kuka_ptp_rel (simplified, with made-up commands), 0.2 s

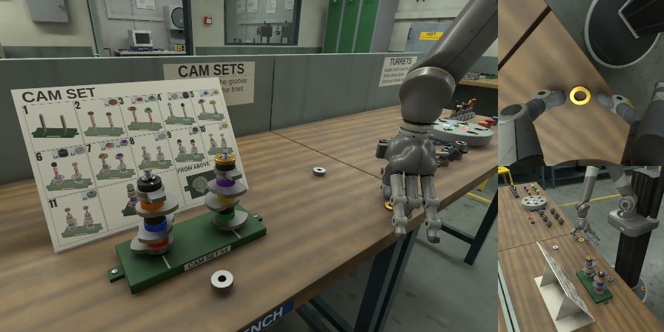R joints 59 26 40 142 -48 28 -119, 367 -115 7, -1 1 -100, -64 77 1, 48, tips 0 -37 158, 30 125 157, 0 34 160, -30 125 157. Torso joints 769. Camera 206 516 362, 65 -63 -43, -68 -73 3

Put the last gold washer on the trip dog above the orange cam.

GRIP(39.0)
SET_thumb({thumb_x 0.0, thumb_y 5.5, thumb_z 0.0})
SET_middle({middle_x 0.0, middle_y -5.4, middle_z 0.1})
